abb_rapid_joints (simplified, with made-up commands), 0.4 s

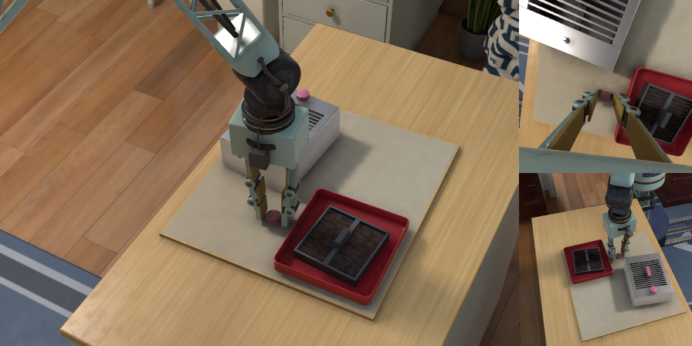R joints 29 50 102 0 28 -37, 720 -378 842, 0 0 -100, 15 -99 0, 39. Torso joints 159. Camera -131 -905 2001, 58 37 -73, 50 -86 -5
MoveAbsJ [28.6,49.7,102.1,-0.5,28.1,-37.1], v10, fine, tool0;
g_MoveTo 39.0;
Set_torso [159.3];

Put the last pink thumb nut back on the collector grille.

MoveAbsJ [28.6,50.1,102.0,-0.4,28.0,-37.2], v20, fine, tool0;
